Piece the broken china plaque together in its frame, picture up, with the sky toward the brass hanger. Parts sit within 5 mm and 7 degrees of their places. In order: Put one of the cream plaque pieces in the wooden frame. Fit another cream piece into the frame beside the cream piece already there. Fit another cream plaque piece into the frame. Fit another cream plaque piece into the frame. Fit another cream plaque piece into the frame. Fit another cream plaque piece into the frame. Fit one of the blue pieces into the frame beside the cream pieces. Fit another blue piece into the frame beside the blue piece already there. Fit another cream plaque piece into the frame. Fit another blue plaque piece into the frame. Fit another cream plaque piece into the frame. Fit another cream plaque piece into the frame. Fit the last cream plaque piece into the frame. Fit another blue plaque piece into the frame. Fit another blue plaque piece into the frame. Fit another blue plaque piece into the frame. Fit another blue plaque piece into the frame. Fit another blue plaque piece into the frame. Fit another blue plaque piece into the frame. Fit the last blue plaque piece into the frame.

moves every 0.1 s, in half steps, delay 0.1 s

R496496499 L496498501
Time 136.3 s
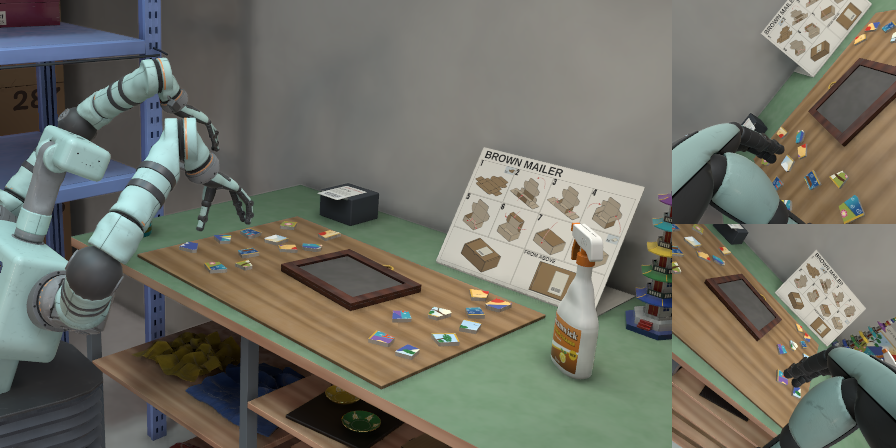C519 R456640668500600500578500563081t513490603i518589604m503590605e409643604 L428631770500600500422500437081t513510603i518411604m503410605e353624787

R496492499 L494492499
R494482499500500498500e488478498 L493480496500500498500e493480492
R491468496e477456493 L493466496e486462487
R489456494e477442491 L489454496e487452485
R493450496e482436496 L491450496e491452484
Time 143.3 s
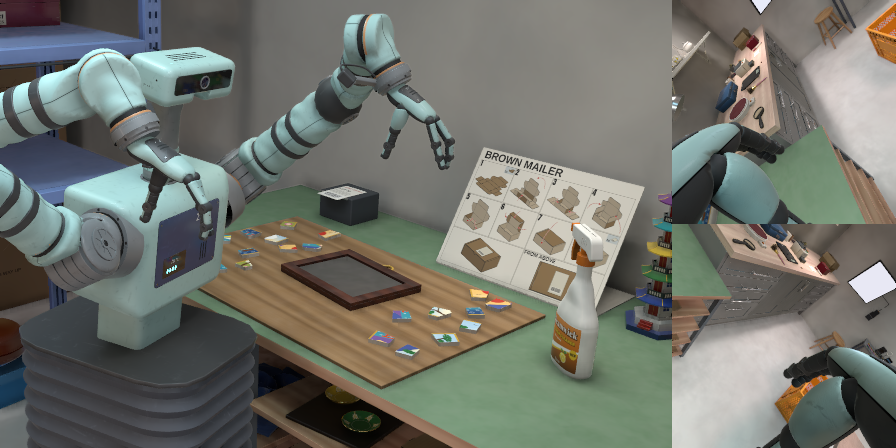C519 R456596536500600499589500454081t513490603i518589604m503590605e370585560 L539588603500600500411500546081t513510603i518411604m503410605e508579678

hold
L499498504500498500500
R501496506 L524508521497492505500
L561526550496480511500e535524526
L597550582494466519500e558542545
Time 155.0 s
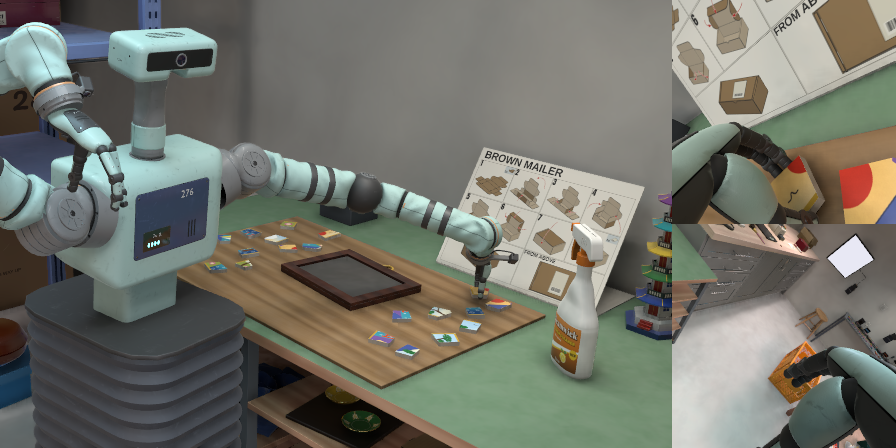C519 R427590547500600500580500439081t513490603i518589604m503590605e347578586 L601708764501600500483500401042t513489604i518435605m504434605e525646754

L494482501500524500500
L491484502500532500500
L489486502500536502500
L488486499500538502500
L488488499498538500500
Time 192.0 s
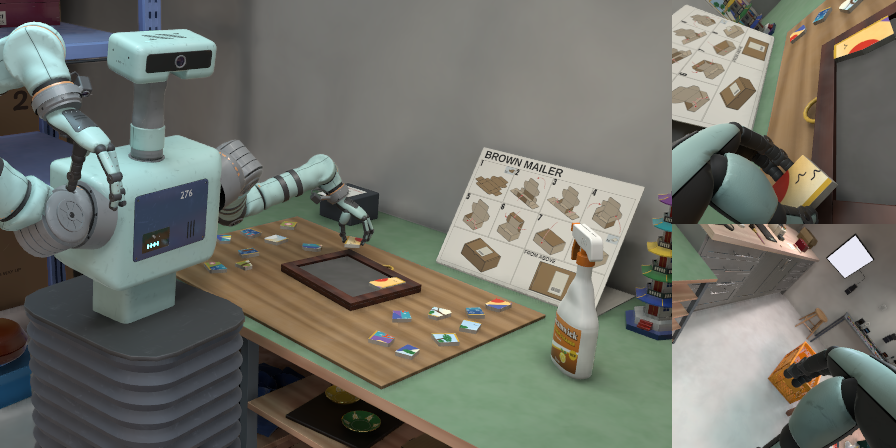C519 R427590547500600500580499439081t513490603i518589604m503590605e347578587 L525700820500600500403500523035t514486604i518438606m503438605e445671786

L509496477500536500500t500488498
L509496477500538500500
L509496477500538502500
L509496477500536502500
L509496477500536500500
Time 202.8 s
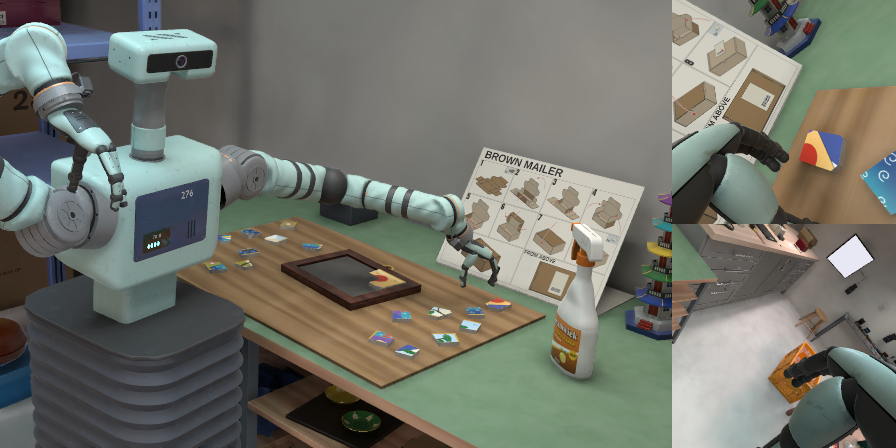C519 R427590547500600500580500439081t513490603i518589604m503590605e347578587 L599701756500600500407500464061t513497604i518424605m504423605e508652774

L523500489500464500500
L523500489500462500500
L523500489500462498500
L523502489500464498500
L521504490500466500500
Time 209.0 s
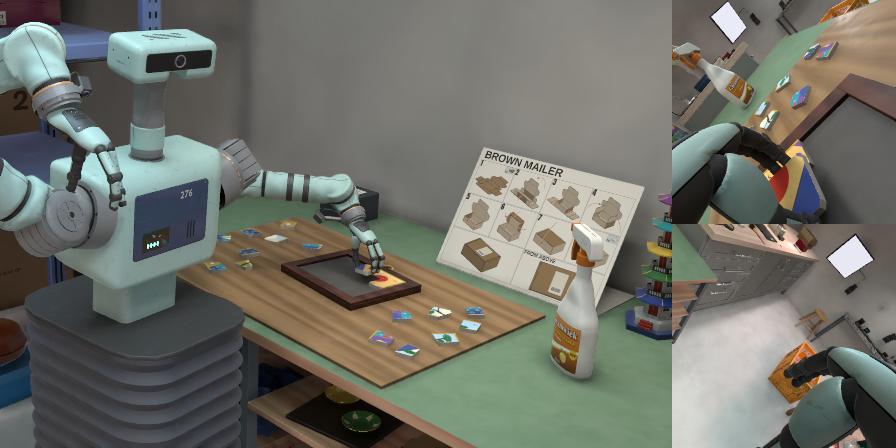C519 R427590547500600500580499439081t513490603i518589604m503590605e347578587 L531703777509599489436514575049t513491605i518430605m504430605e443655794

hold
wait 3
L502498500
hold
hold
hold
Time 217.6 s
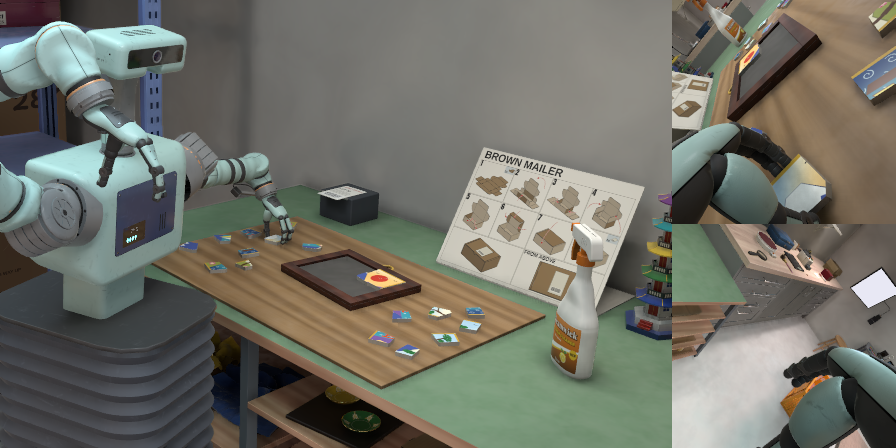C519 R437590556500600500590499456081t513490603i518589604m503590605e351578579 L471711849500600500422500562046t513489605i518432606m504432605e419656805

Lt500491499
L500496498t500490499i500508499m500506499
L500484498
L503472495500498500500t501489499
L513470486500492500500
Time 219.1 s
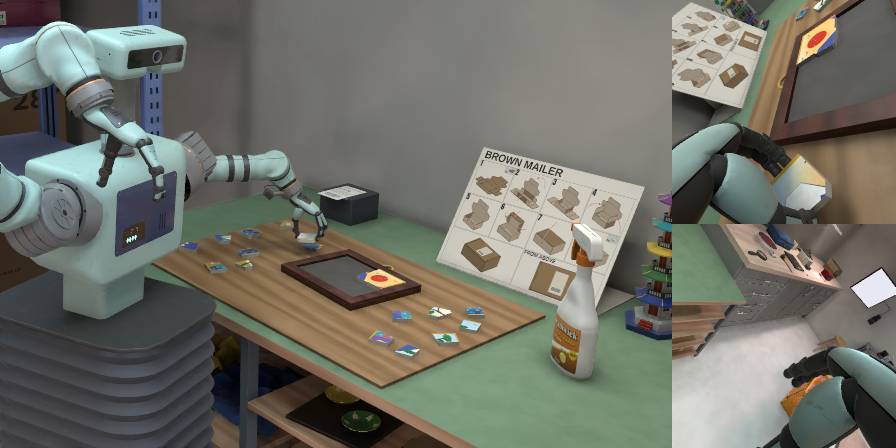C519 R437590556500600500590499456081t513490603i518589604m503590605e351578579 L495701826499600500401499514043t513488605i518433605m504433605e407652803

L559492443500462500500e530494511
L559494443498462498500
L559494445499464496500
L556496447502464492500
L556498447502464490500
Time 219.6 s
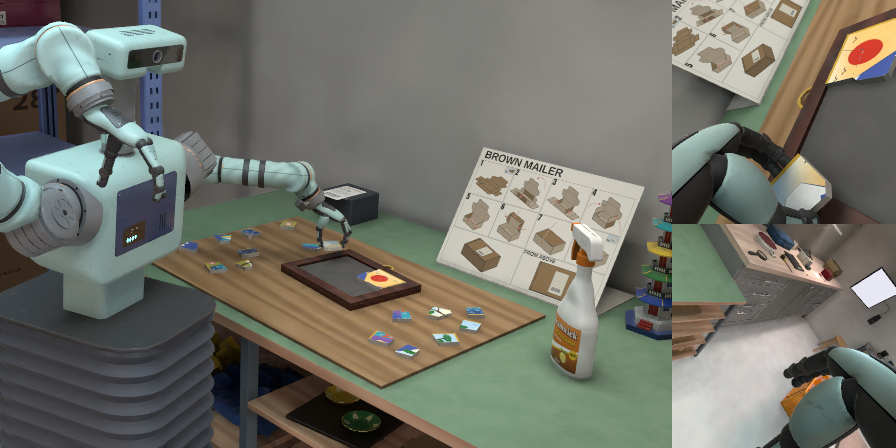C519 R437590556500600500590499456081t513490603i518589604m503590605e351578579 L513700809501600500403501476043t513488605i518433605m504433605e418653806

L554498446504464491500
L554500448504464491500e565550483
L549502451504466491500
L542506458503472495500
L531508472501480496500
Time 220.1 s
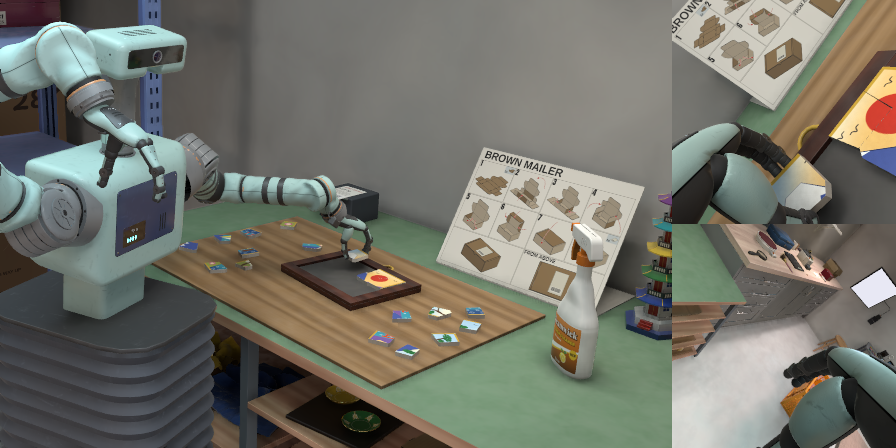C519 R437590556500600500590500456081t513490603i518589604m503590605e351578579 L528701795508599506416510446043t513488605i518433605m504433605e435665801

L518508483500488498500
L506504491
hold
hold
hold
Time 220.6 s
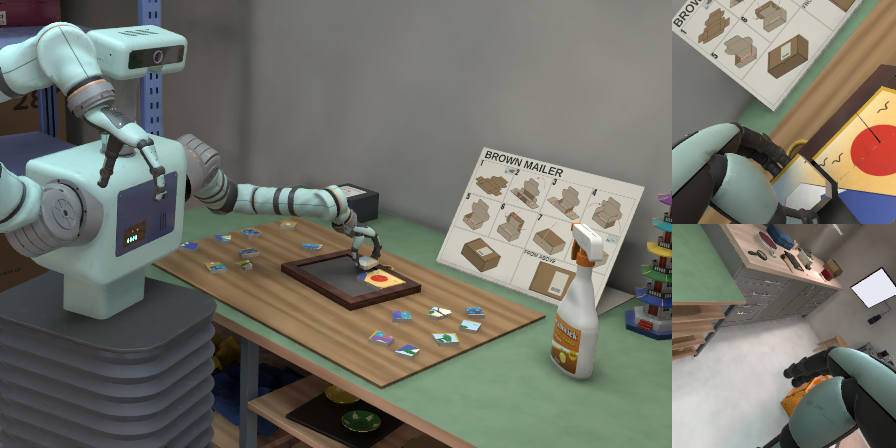C519 R437590556500600500590500456081t513490603i518589604m503590605e351578579 L532703792509599507421511440043t513488605i518433605m504433605e439668800

hold
hold
L500504500
L500512500
L500512500
L500508500
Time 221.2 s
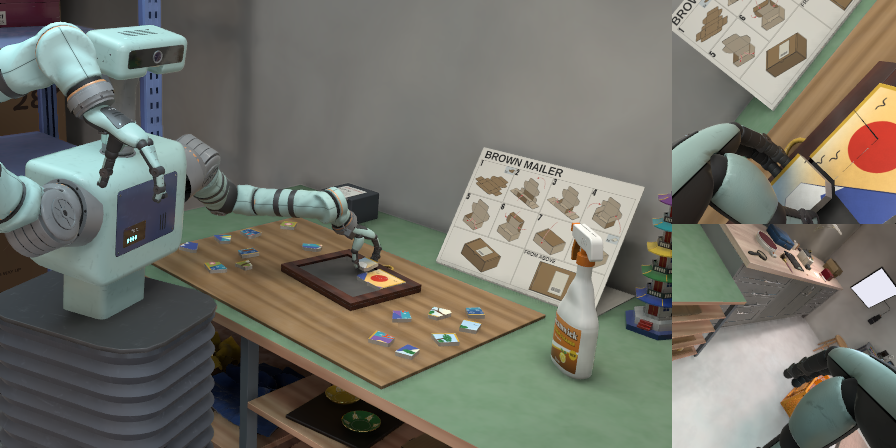C519 R437590556500600500590500456081t513490603i518589604m503590605e351578579 L532705792508599507421511440043t513488605i518433605m504433605e439668799

L500504500
L500502498
L500500498
L502498498t501491499i499505500m500503500
Lt500497500i500502500m500501500
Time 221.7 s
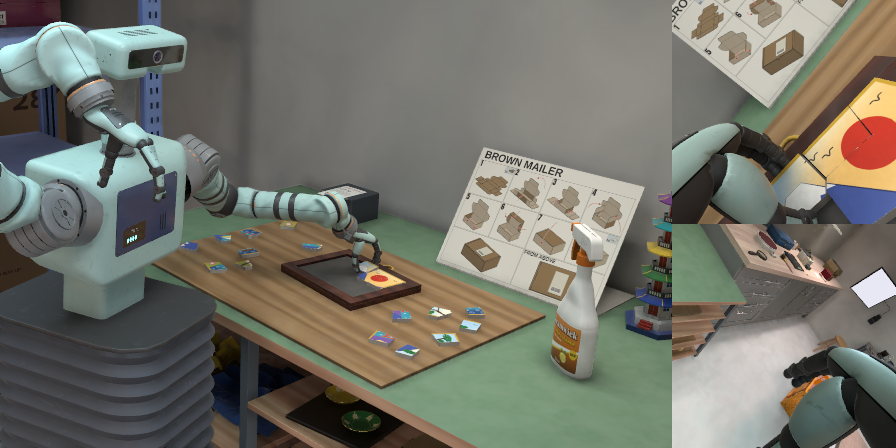C519 R437590556500600500590500456081t513490603i518589604m503590605e351578579 L532707792509599507421511440043t513488605i518433605m504433605e439669798

Lt500501500i500499500m500499500
Lt500501500m500499500
Lt500502500i500498500m500498500
Lt500502500i500498500m500497500
Lt500502500i500498500
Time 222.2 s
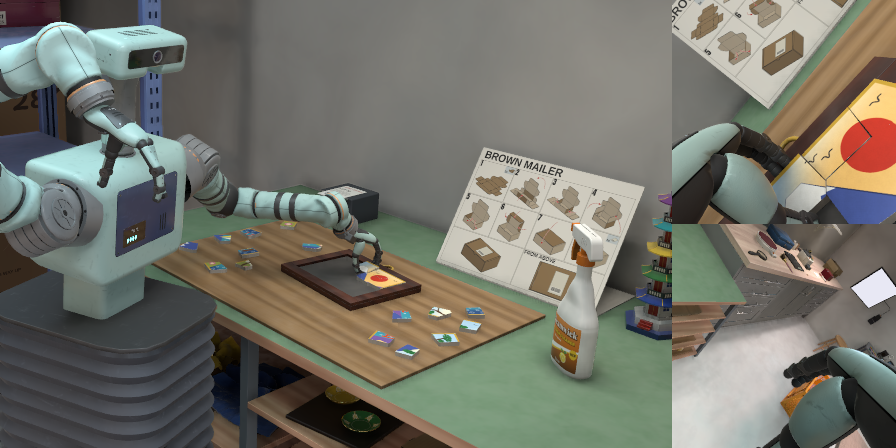C519 R437590556500600500590500456081t513490603i518589604m503590605e351578579 L533707791509599507421511440047t513490605i518431605m504431605e439669798

Lm500499500
hold
L502496502
L503496503
L504496501
hold
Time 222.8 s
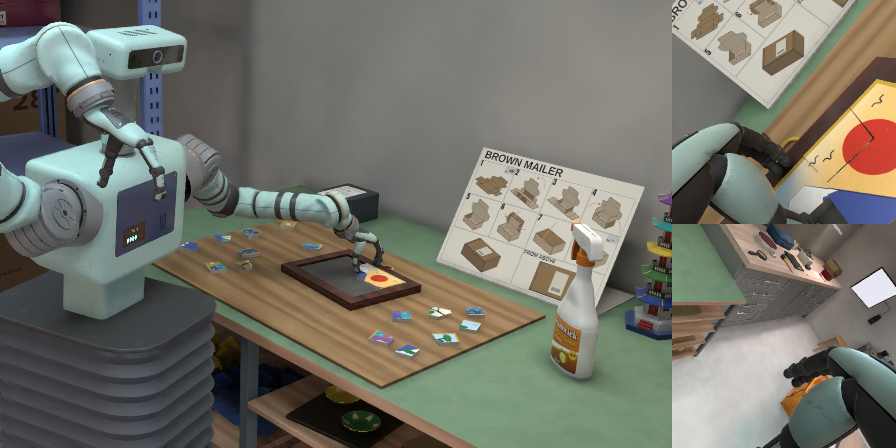C519 R437590556500600500590500456081t513490603i518589604m503590605e351578579 L533707792509599507421511440050t513492605i518430605m504430605e440669798

L500496500
hold
hold
L498496498
L497496497
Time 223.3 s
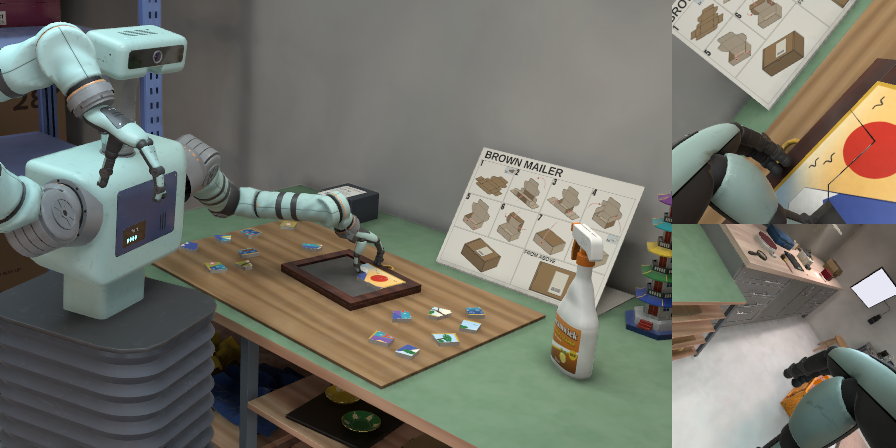C519 R437590556500600500590500456081t513490603i518589604m503590605e351578579 L534707792509599507421511440050t513492605i518430605m504430605e440669798

L496490499
L498484500
L500478498500502502500
L503476495
L512478482500506500500t500495500i500503500m500501500
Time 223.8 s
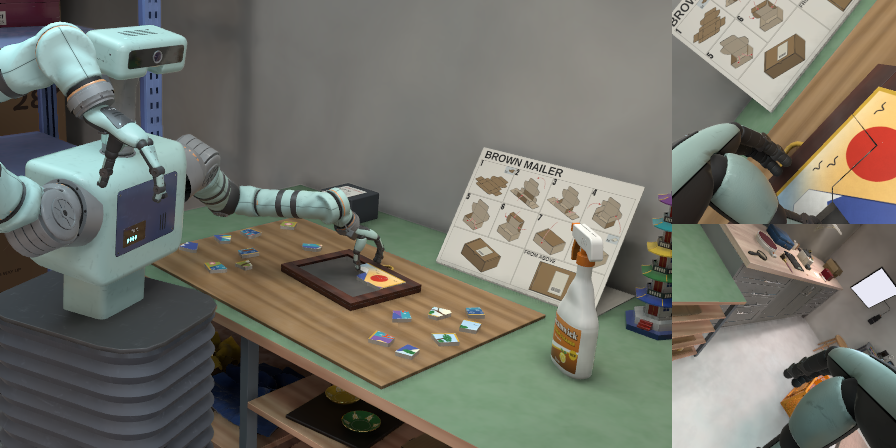C519 R437590556500600500590500456081t513490603i518589604m503590605e351578579 L534703791508599507420510441050t513492605i518430605m504430605e441668799

L523480468500514500500t500499500i500501500
L537484451497520503500
L550488437497526505500t500501500i500499500
L556490430494530507500
L559492425494532509500
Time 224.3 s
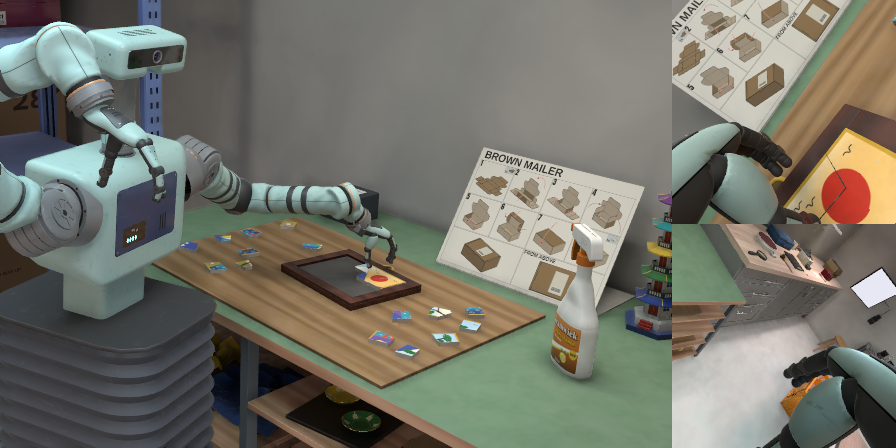C519 R437590556500600500590499456081t513490603i518589604m503590605e351578579 L542700781506600505412508453048t513491605i518431605m504430605e450666798

L561492423496532509500
L561494423496532507500
L560496421497532503500
L558498420498534500500
L558500420498534498500
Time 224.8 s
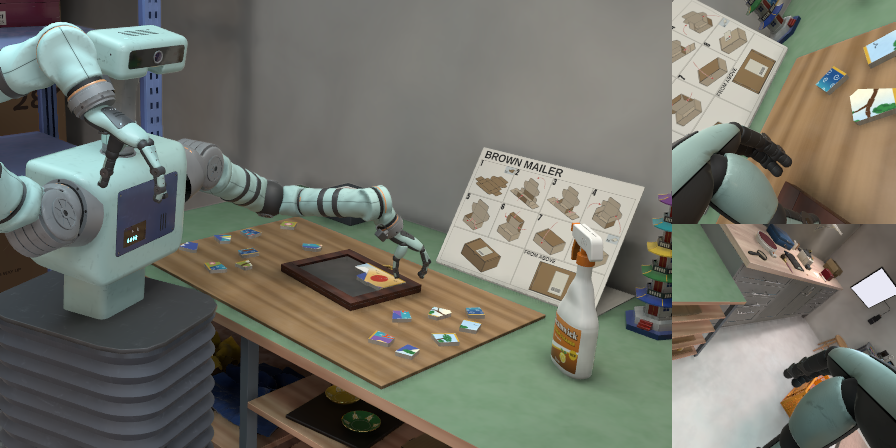C519 R437590556500600500590500456081t513490603i518589604m503590605e351578579 L560699757499600501401499484048t513491605i518431605m504430605e474665786

L560500421498532498500
L559502423498532500500
L558504420498532500500
L558506420498532498500
L557506424500532498500
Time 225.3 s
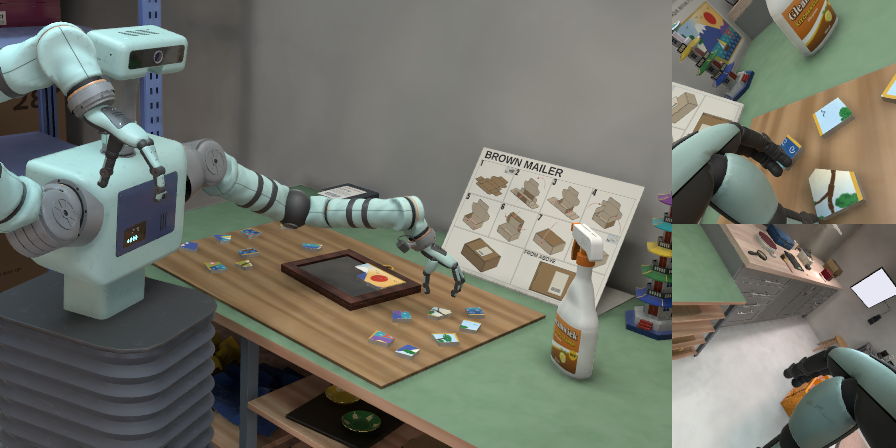C519 R437590556500600500590500456081t513490603i518589604m503590605e351578579 L575701737499600500401499512048t513491605i518431605m504431605e487666773

L549508433500528498500
L540508445498522498500
L527510461498516500500
L515510477500510500500
L506504489500506498500
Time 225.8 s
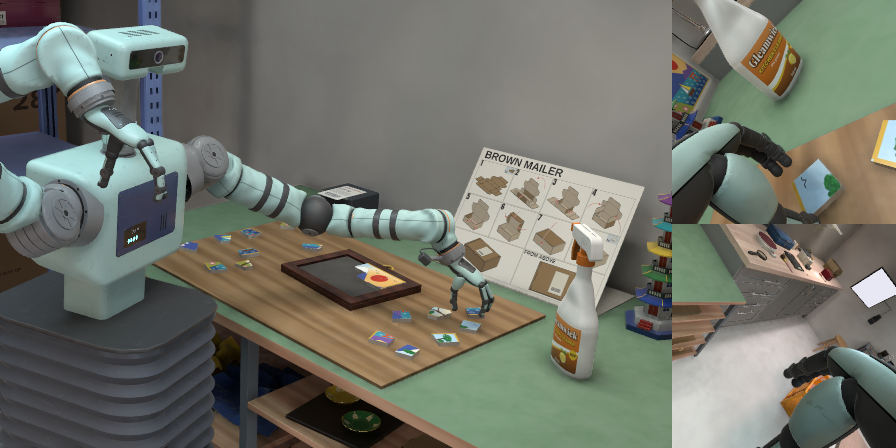C519 R437590556500600500590500456081t513490603i518589604m503590605e351578579 L588704720499600500407499536048t513491605i518431605m504431605e499663754

hold
hold
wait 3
L498498502
hold
hold
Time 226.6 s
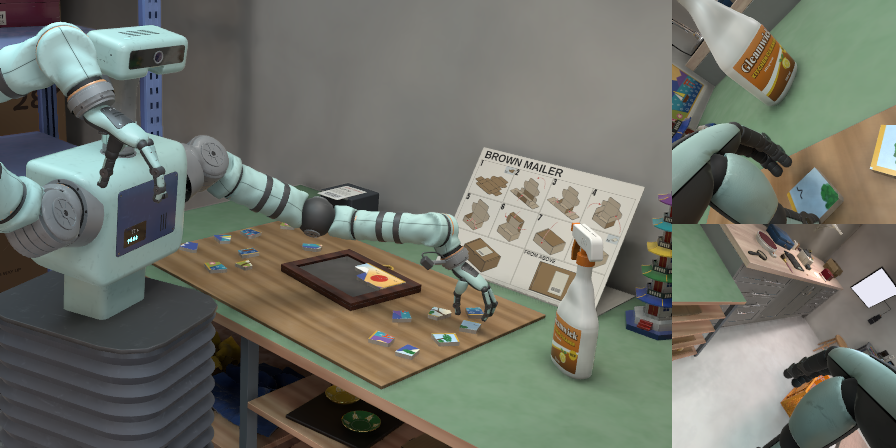C519 R437590556500600500590500456081t513490603i518589604m503590605e351578579 L589705719500600500407500538048t513491605i518431605m504431605e499663753

L498510502
L498524502
L498526502
L500522502t500498500i500503500m500503500
L498512502t500492500i500508500m500508500
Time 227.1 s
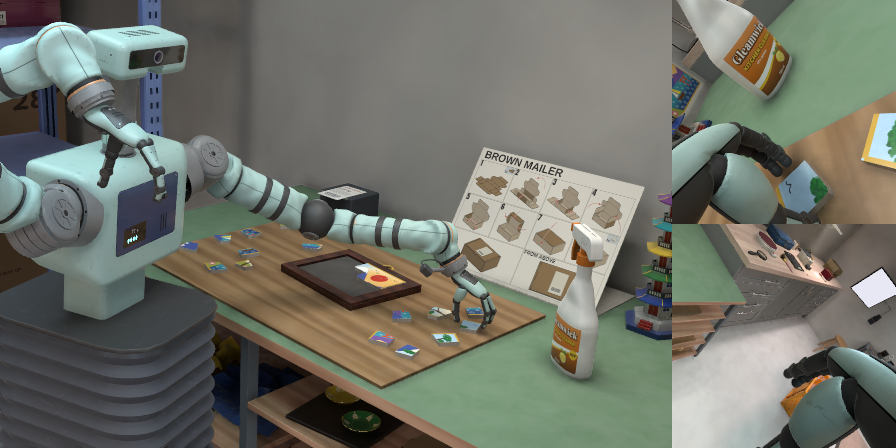C519 R437590556500600500590500456081t513490603i518589604m503590605e351578579 L589710719500600500407500538048t513491605i518431605m504431605e499664752

L498504502t500499500i500502500m500502500
Lt500495500i500503500m500501500
L498498500t500490498i500505499m500502499
Lt500488498i500508499m500504499
hold
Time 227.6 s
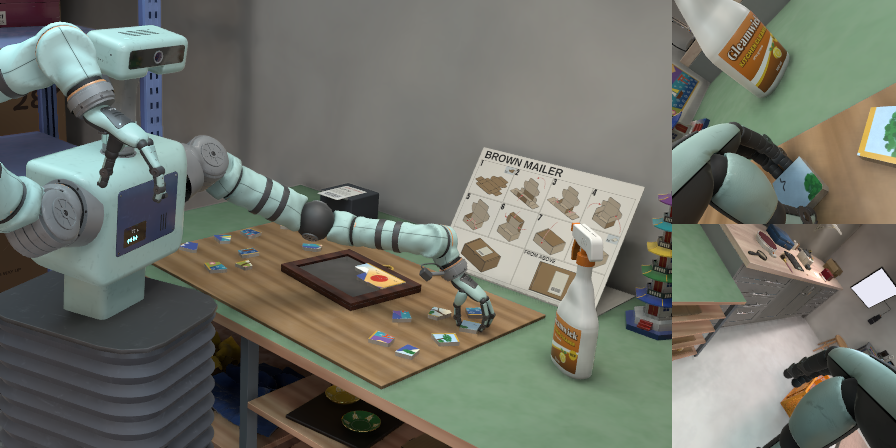C519 R437590556500600500590500456081t513490603i518589604m503590605e351578579 L589712719500600500407500538036t513484604i518436605m504435605e499665752

L498494500t501490499i499508499m500505500
L496484501
L495474505m500505499
L486472517500502500500t501489498i500507499m500504499
L475472531500506500500
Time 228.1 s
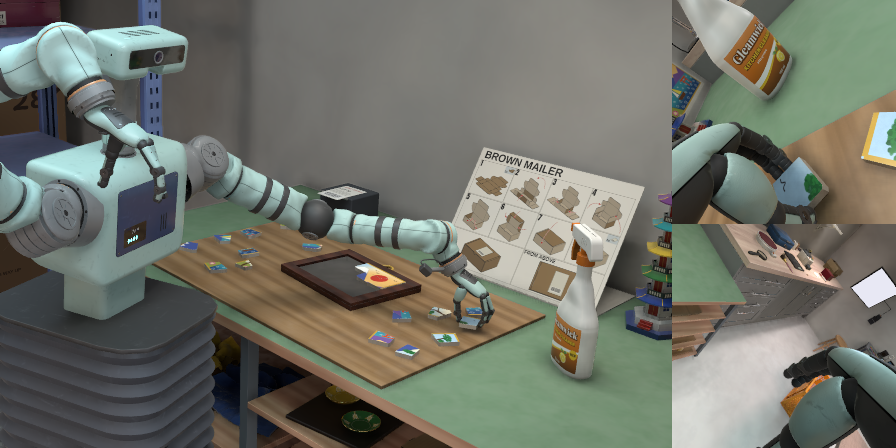C519 R437590556500600500590500456081t513490603i518589604m503590605e351578579 L588708721500600500408500538036t513485605i517437605m504436605e498665755

L461474549500508502500
L448476563500510502500
L440480573498512500500
L436482578498514500500
L436486580500514500500
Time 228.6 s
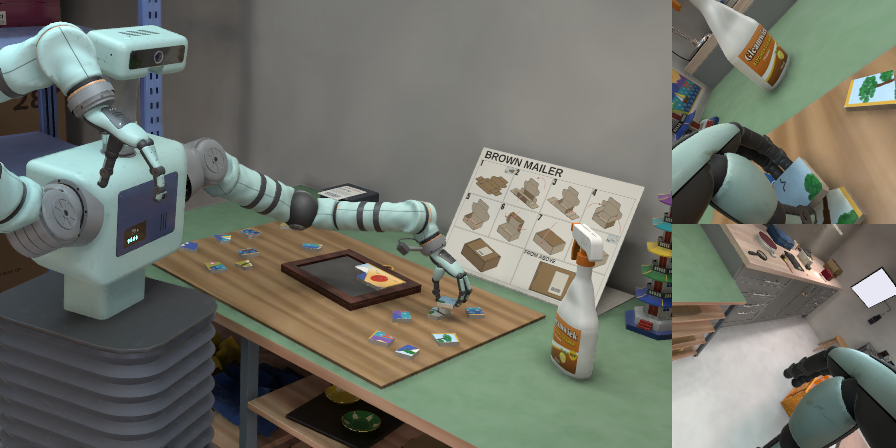C519 R437590556500600500590500456081t513490603i518589604m503590605e351578579 L576703736500600500411500546036t513485605i518437605m504436605e489665771

L435488582500514502500
L436488580500514502500
L436490580500514500500
L435492582500514500500e437490548
L434492582500514502500e438492542
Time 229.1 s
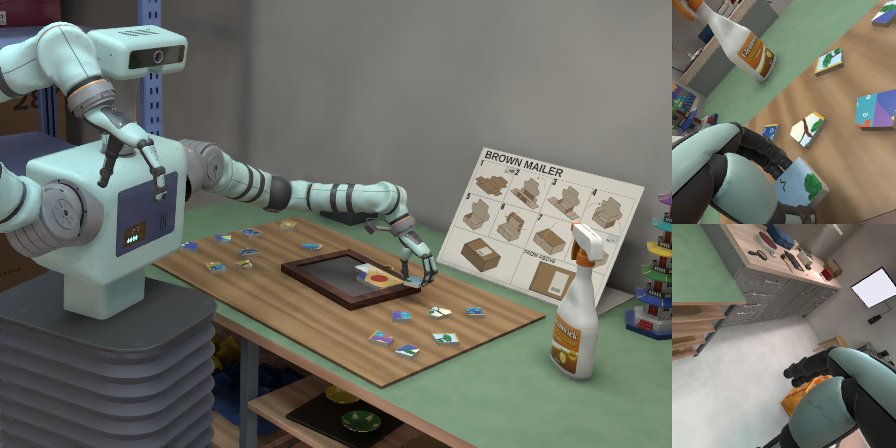C519 R437590556500600500590500456081t513490603i518589604m503590605e351578579 L557700761501600500419501559036t513485605i518437605m504436605e469661792

L434494580498514500500e437492538
L434496582498514498500e434498531
L434498582495514495500
L433500584491514492500
L433500584490512490500
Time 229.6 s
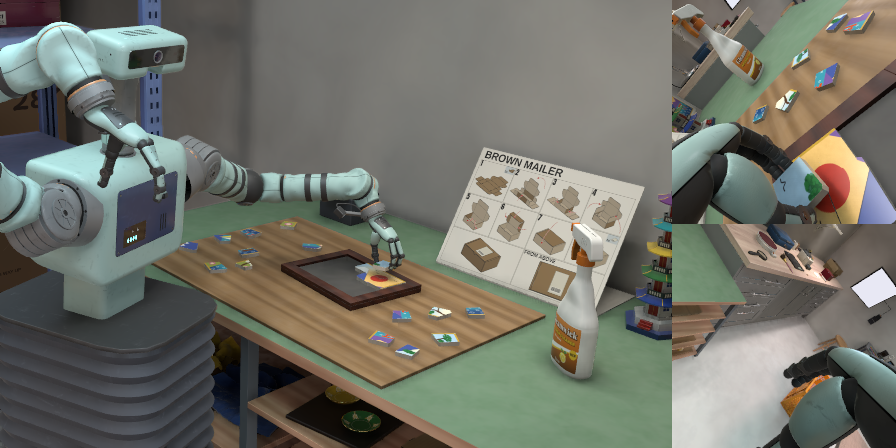C519 R437590556500600500590500456081t513490603i518589604m503590605e351578579 L539700783505600495428507569036t513485605i518437605m504436605e450662800

L436502580488512489500
L442504571491512492500
L453508559495510495500
L467510542497506497500
L478510526498504500500
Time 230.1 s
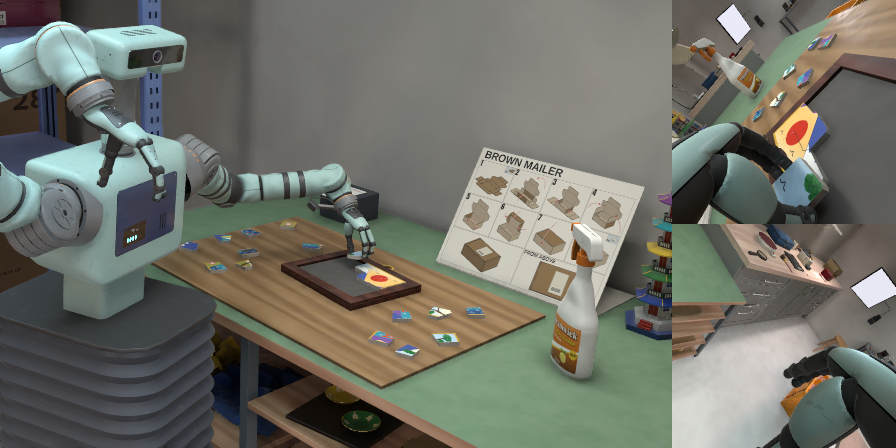C519 R437590556500600500590499456081t513490603i518589604m503590605e351578579 L526702800511599487436517575036t513485605i518437605m504436605e440664801

L489506512
hold
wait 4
L498496498
hold
hold
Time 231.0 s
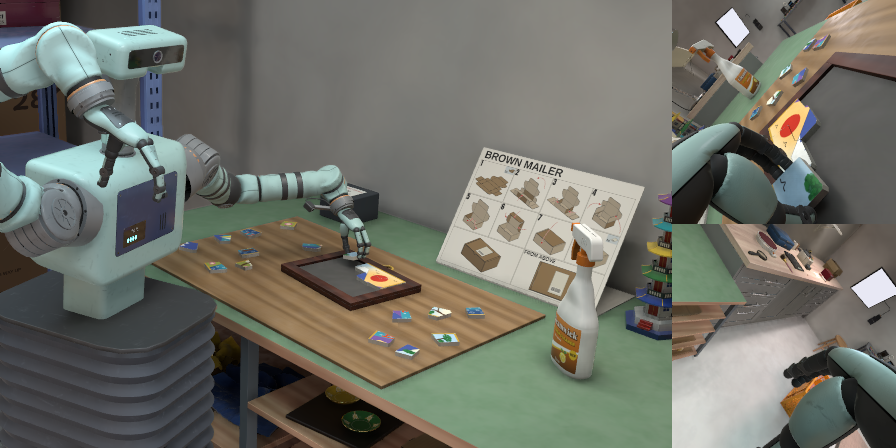C519 R437590556500600500590500456081t513490603i518589604m503590605e351578579 L525703801511599487436517575036t513485605i518437605m504436605e440664801

L502498498
L504500499502502498500
L502504498
L498508500
L498508500
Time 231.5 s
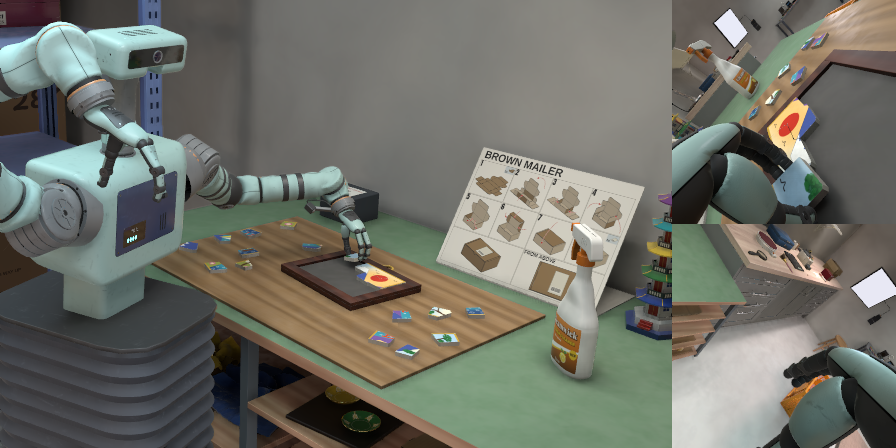C519 R437590556500600500590500456081t513490603i518589604m503590605e351578579 L525705801511599488437517576036t513485605i518437605m504436605e441665801

L500508500
L500506500
hold
L500498498
Lt500492499i500505499m500503499
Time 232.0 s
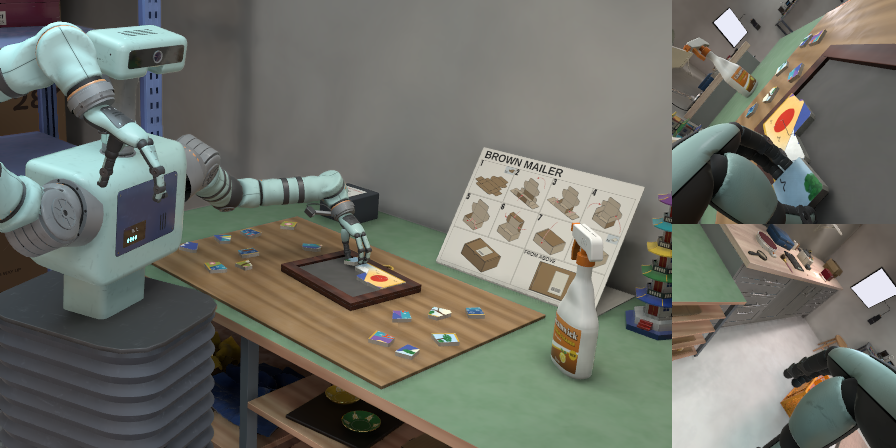C519 R437590556500600500590500456081t513490603i518589604m503590605e351578579 L526707801511599488437517576036t513485605i518437605m504436605e441666800

Lt500497500i500502500m500501500
Lt500501500i500499500m500499500
Lt500501500
Lt500502500i500498500m500498500
Lt500502500i500497500m500497500
Lt500502500
Lm500499500
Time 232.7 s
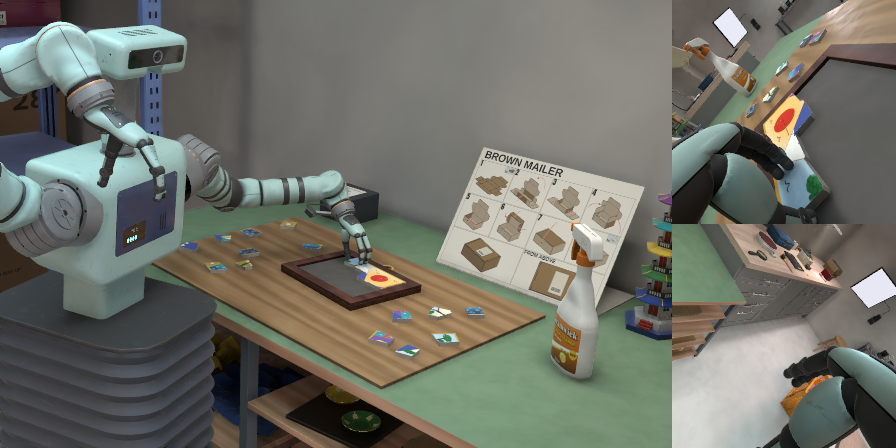C519 R437590556500600500590500456081t513490603i518589604m503590605e351578579 L526707801511599488437517576041t513487605i518435605m504434605e441666800

hold
L503496497
L503496495
L503496497
L501496496
hold
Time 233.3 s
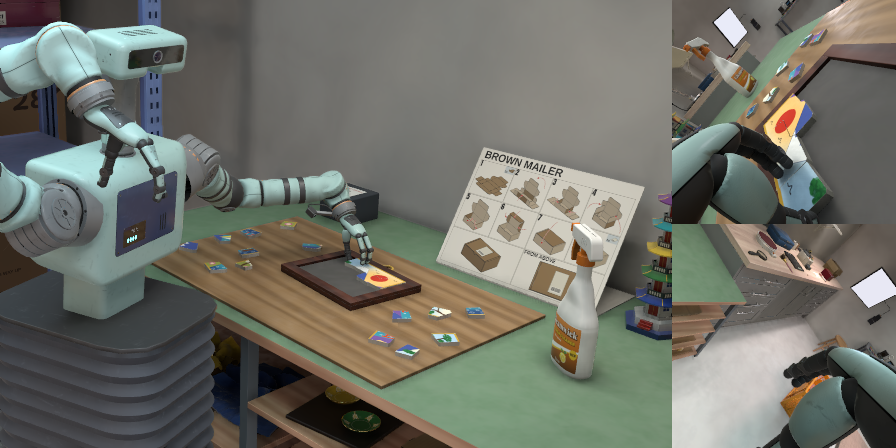C519 R437590556500600500590500456081t513490603i518589604m503590605e351578579 L527706801511599488437517576044t513489605i518433605m504433605e442666800

hold
hold
L498490502
L496484501
L496478499500502500500
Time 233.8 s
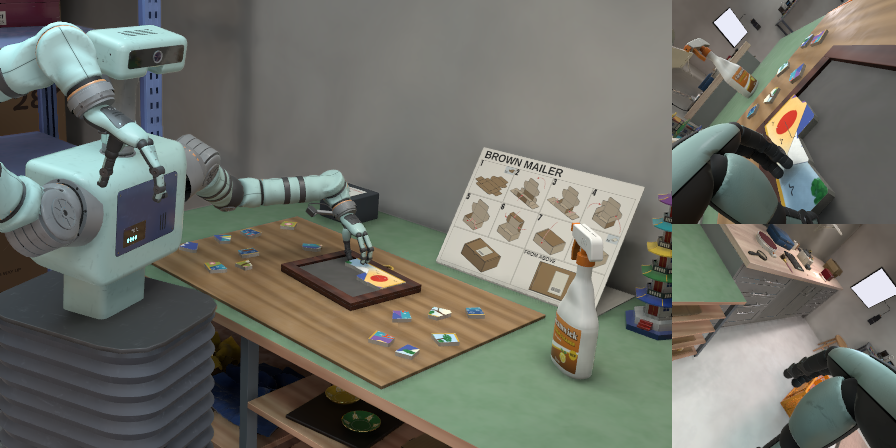C519 R437590556500600500590500456081t513490603i518589604m503590605e351578579 L526705801511599488437516576044t513489605i518433605m504433605e441665801

L500474492500504500500t500502500i500497500m500497500
L503476476500508500500t500503500
L505480458500514500500
L507484436503522503500
L509488418507530506500
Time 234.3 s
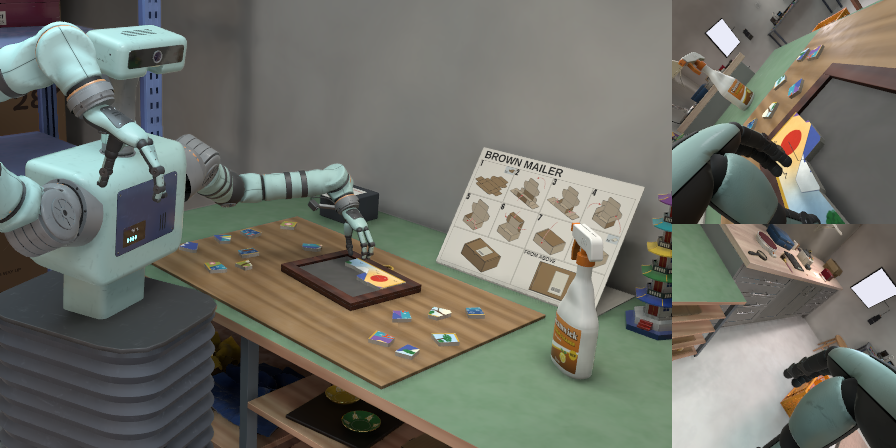C519 R437590556500600500590500456081t513490603i518589604m503590605e351578579 L527700794510599488444516581049t513491605i518430605m504430605e442663802

L511490410509532506500
L511492408513532507500
L510494406513532507500
L510494406511534504500
L511496402507536504500
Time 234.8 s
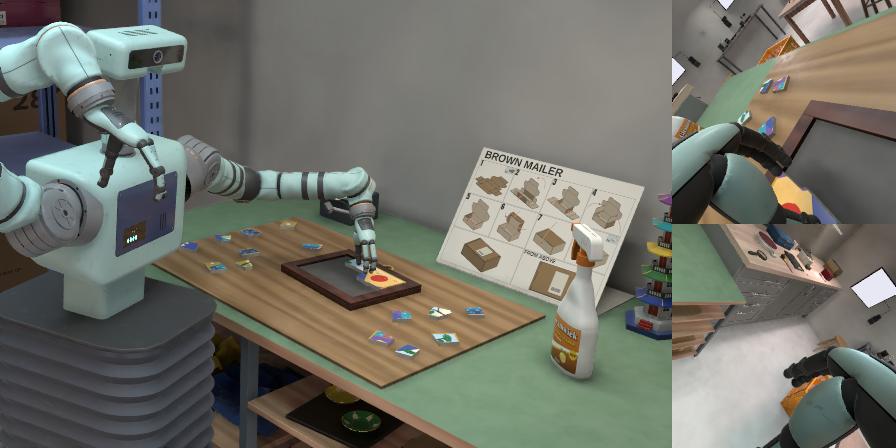C519 R437590556500600500590500456081t513490603i518589604m503590605e351578579 L530699769501600497471503596049t513492605i518430605m504430605e452660801

L511496400504536501500e559508472
L511498400500536500500
L511498400498536500500
L509500400498536500500
L509500400500536500500
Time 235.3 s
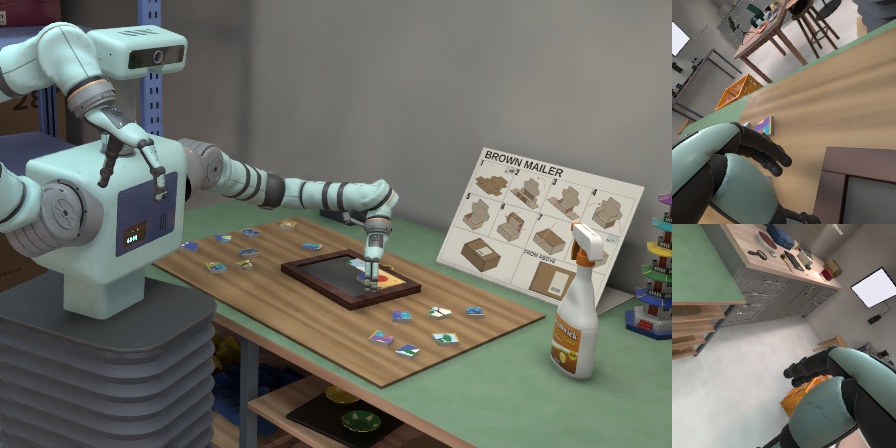C519 R437590556500600500590500456081t513490603i518589604m503590605e351578579 L533699742500600500505500600049t513492605i518430605m504430605e469661793

L511502400500536500500
L511502400498534500500
L509504400498534500500
L508506404498534498500e554520417
L508506414498532498500
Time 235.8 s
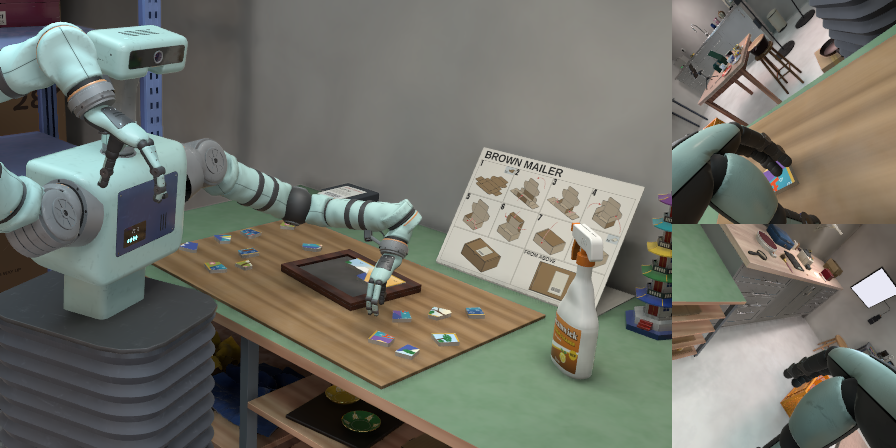C519 R437590556500600500590500456081t513490603i518589604m503590605e351578579 L536701714499600501539499592049t513492605i518430605m504430605e486664775

L505508429498526500500
L504508452498518500500
L502508470500510500500
L499504485
hold
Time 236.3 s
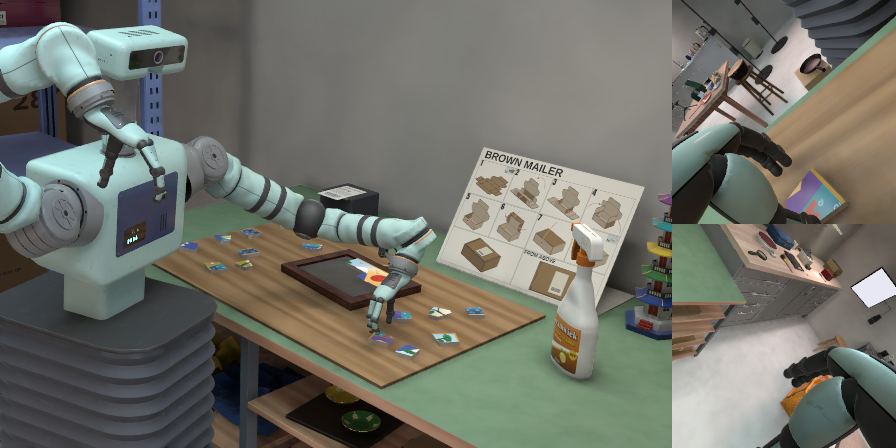C519 R437590556500600500590500456081t513490603i518589604m503590605e351578579 L538704698499600500555500583049t513492605i518430605m504430605e495667758

hold
hold
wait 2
L499498504
hold
hold
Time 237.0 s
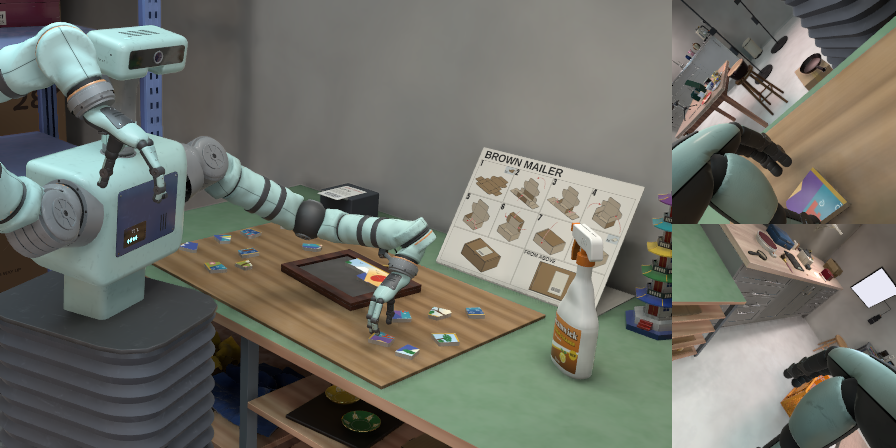C519 R437590556500600500590500456081t513490603i518589604m503590605e351578579 L538704699500600500555500584049t513492605i518430605m504430605e495667758

L498498502
hold
hold
L500510502
L500524502500502498500
L500526500
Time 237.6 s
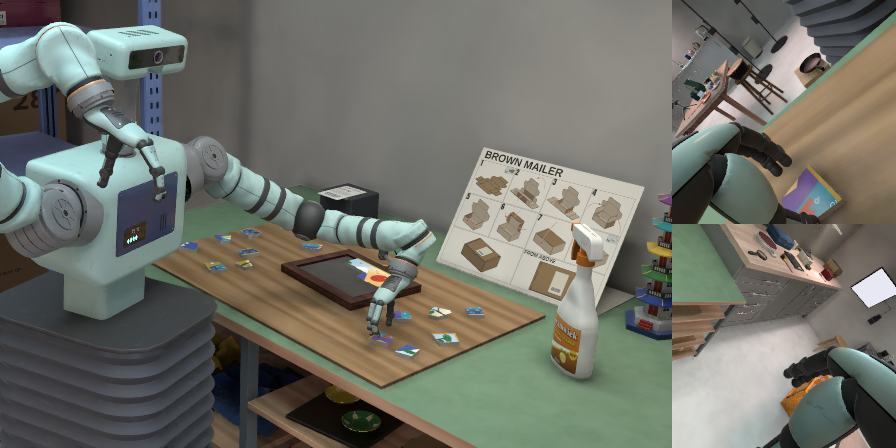C519 R437590556500600500590500456081t513490603i518589604m503590605e351578579 L538708699500600500556500583049t513492605i518430605m504430605e494668758

L500520500t500497500i500503500m500503500
L498512502t500492500i500508500m500508500
L498504502t500498500i500501500m500501500
Lt500494499i500503499m500502499
Lt500501500i500501500m500504500
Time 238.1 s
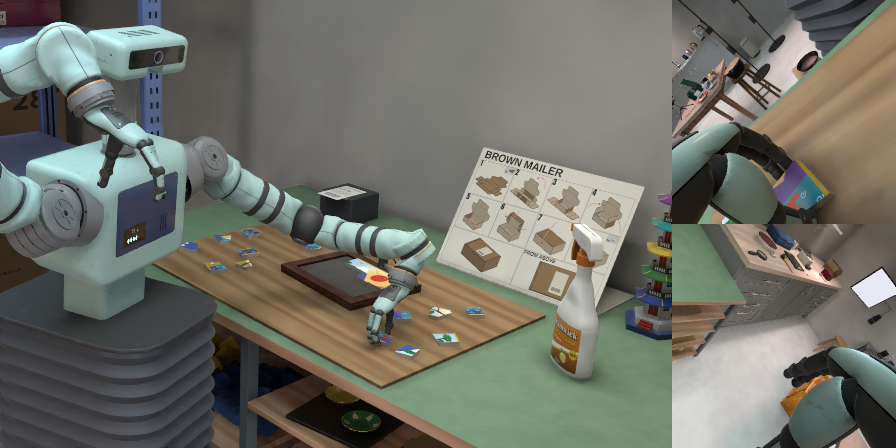C519 R437590556500600500590500456081t513490603i518589604m503590605e351578579 L538711699500600500556499583042t513488605i518434605m504434605e494670757

Li500501500
hold
Lt500496500i500501500m500499500
L498486502t500491499i500504500m500500499
L497476503500498500500t500493499i500503500
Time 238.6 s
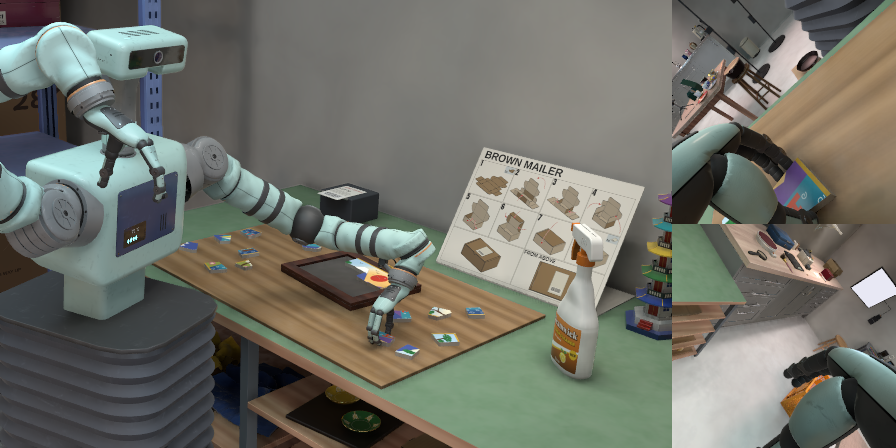C519 R437590556500600500590500456081t513490603i518589604m503590605e351578579 L538711699500600501556499583040t513488605i518435605m504437606e494670757

L498474508500490500500
L498478512498484500500t501495499i500504499m500502499
L496480520498476500500t501493499i499505499
L495482525500470502500m500503500
L496486530500466502500t500491499i500506499m500503500
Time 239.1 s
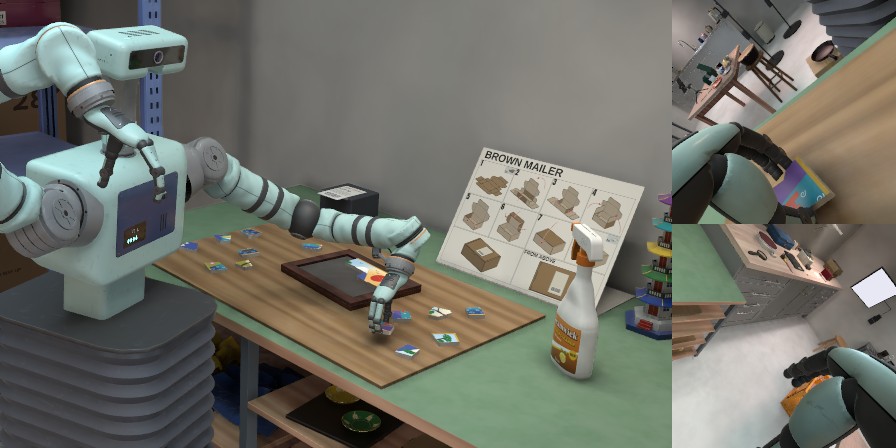C519 R437590556500600500590500456081t513490603i518589604m503590605e351578579 L538705703500600500540500592038t513486604i517435605m504436605e491668765

L495488532500462500500t500490499m500504500
L493488531500462500500t501489498i500507499e467508538
L494490529500464500500m500504499
L494492529500464500500
L496492530500462500500
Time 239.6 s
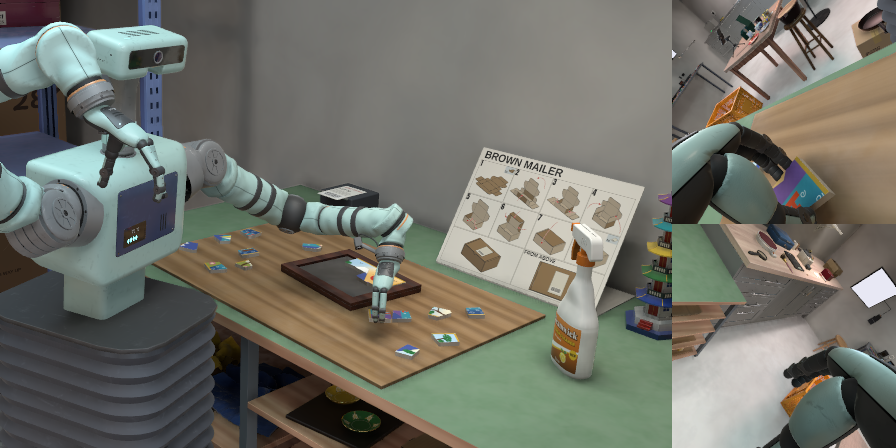C519 R437590556500600500590500456081t513490603i518589604m503590605e351578579 L537703710500600500508500600037t513486604i518436605m504437605e484669774

L496492530500462500500
L494490529500464500500
L494492529500464500500
L494494529500464500500
L494494529500464500500
